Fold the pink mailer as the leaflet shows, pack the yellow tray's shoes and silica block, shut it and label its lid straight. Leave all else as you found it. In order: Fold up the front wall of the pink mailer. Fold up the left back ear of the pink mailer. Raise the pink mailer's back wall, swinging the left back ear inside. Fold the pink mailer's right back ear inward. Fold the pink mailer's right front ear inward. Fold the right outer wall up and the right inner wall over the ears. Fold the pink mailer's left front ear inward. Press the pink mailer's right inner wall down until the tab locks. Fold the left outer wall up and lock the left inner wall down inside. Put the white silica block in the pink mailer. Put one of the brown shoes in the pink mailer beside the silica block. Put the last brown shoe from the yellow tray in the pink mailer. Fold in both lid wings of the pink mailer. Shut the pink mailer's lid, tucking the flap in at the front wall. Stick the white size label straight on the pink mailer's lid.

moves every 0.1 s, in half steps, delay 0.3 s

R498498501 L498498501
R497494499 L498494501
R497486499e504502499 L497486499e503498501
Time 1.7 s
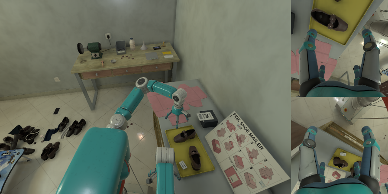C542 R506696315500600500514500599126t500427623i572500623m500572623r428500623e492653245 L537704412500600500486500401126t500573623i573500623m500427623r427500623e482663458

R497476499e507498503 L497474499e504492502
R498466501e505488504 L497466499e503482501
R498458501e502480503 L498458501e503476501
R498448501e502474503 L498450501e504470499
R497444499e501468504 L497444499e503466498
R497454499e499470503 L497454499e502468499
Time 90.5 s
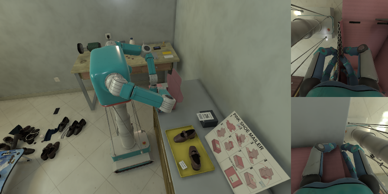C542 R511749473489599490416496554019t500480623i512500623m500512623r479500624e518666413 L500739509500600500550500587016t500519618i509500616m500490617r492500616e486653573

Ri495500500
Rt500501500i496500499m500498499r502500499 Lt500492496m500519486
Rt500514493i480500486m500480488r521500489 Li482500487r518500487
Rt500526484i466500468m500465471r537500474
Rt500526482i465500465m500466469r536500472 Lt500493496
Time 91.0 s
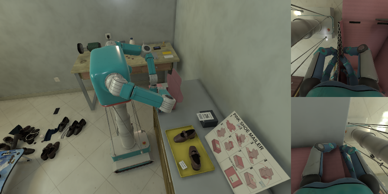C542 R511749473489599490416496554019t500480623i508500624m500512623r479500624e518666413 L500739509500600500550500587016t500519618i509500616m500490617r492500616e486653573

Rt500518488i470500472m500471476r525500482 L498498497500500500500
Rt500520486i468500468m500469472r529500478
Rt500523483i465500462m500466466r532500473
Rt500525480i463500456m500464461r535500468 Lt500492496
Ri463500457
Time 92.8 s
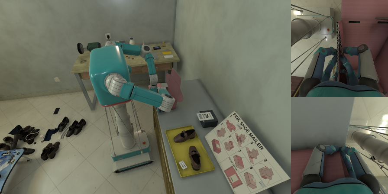C542 R512750473491599488414498552005t500488620i504500621m500506620r488500619e518666415 L501739509500600500549500587015t500519618i509500617m500490617r492500616e486653572

R498524497t500523482i465500461m500466466r533500472
R498526497t500518487i470500471m500471475r528500480
Rt500513492i476500480m500478483r521500488
Rt500510495i480500485m500482488r516500492
Rt500508496i483500487m500484490r513500494
Rt500506497i485500490m500487492r511500496
Rt500504498i488500492m500490494r507500498
R498526497t500502500i491500495m500493497r504500500
Rt500501500i493500496m500495498r502500501
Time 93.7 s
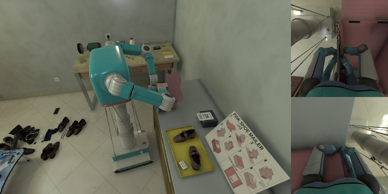C542 R512750473491599487414499552006t500487620i505500622m500506620r488500619e518665415 L500739509500600500549500587015t500519618i509500617m500490617r492500616e486653572

Rt500499501i495500497m500496499r500500502
Ri495500498m500497499
Rt500498501i496500498m500498499r498500503
Ri497500498
Ri497500498m500498499r498500501
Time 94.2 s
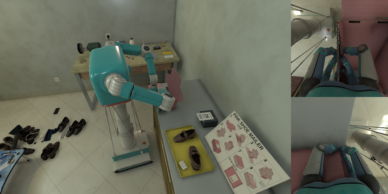C542 R512750473491599487414499551009t500485621i506500622m500508621r488500618e518666416 L500739509500600500549500587015t500519618i509500617m500490617r492500616e486653572

Rr498500501
Rt500499501i498500499m500499500
R495524496t500498501r498500501
R495526496r498500501
Ri498500500m500499500r498500501
R495526496i499500500
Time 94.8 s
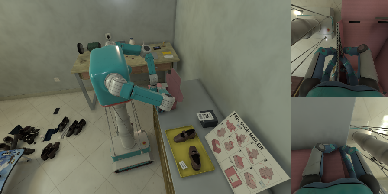C542 R512751473492599487414500551012t500483622i507500622m500509622r486500621e518666416 L501739509500600500549500587015t500519618i509500617m500490617r492500616e486653572

Rm500499500
Rr499500500
Rt500503500i501500500m500501500r502500501
Rt500504500i501500500r503500501
Ri499500500
Rt500499500i499500500r505500500
Rt500502499i497500498m500497499r503500498
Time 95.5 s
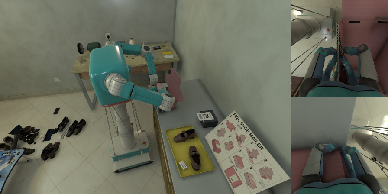C542 R512751473492599487414500551013t500483623i508500623m500510623r484500623e518666416 L501739509500600500549500587015t500519618i509500617m500490617r492500616e486653572

R494526494t500505497i492500495m500492496r508500496
Rt500508496i488500493m500489494r511500494
hold
Rt500507497
hold
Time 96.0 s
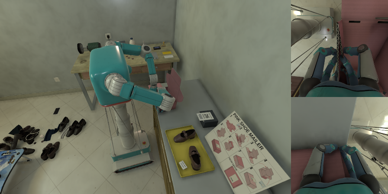C542 R512751473493599487414500551010t500485622i506500622m500508622r488500622e518666416 L501739509500600500549500587015t500519618i509500617m500490617r492500616e486653572

hold
L502496499t500488493i476500480m500524479r524500480
L503496501t500486492i475500478m500526477r525500478
L504496502500502500500
L506496501
L507496503
L507496503
L508496504r525500477
L506496506501500497500
L507496507
L507494507t500489493i477500480m500524479r523500480
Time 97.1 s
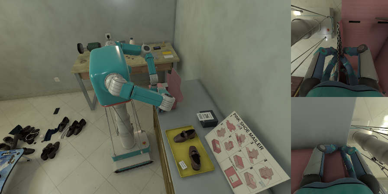C542 R512751473493599487414500551010t500485622i506500622m500508622r488500622e518666416 L501739510500600500550500587015t500519618i509500617m500490617r492500616e486653573

L508494509502500499500t500493496i482500486m500519485r518500486
L509494511t500495498i485500489m500517488r516500489
L509494511t500498499i491500494m500510493r509500494
L509494511502500499500t500504503i507500503m500494502r493500503
L508492512502500496500t500511504i521500506m500480505r479500506
